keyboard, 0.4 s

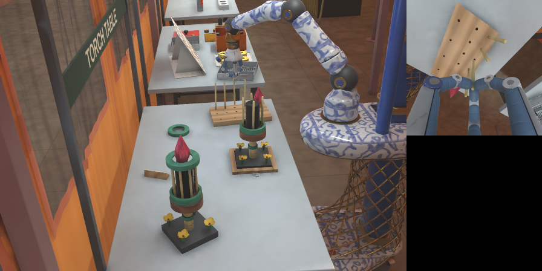R 101 797 1986, 0 100 1, -12 -1 99, 3, tips 0 -13 132, 7 4 132, -7 4 132. Base. Camera 985, -3 49 87, 100 6 0

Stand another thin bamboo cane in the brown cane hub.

> a4 r37 s72 q1 x2
